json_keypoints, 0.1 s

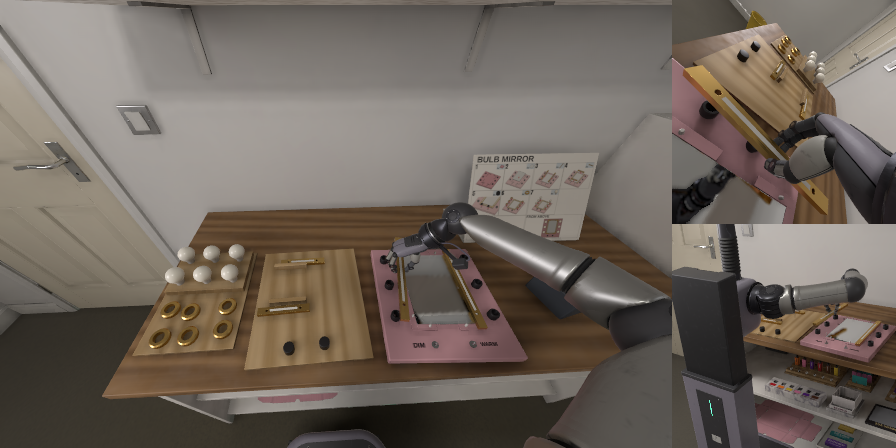R 486 -198 99, -1 -3 -100, 17 98 -3, 17, tips 13 24 104, 20 53 105, 5 53 105, -8 35 49. Base. Head -3 43. Camera 134 -7 599, 73 -4 -68, -5 -100 0
{"arm": {"points": [487.1, -195.2, 219.0, 482.9, -216.5, 99.5, 489.4, -180.1, 98.6], "thumb": [13.0, 23.5, 104.4], "index": [19.8, 53.2, 105.0], "middle": [5.4, 53.0, 105.1], "ring": [-8.4, 35.1, 48.7]}, "base": [0.0, 0.0, 0.000], "head": [-0.050, 0.749]}

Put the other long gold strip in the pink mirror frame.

{"arm": {"points": [485.8, -215.9, 191.8, 486.1, -230.3, 72.1, 486.9, -208.3, 71.5], "thumb": [13.5, 30.1, 102.8], "index": [19.7, 51.7, 104.7], "middle": [5.3, 50.6, 104.2], "ring": [-8.4, 34.5, 50.9]}, "base": [0.0, 0.1, 0.000]}
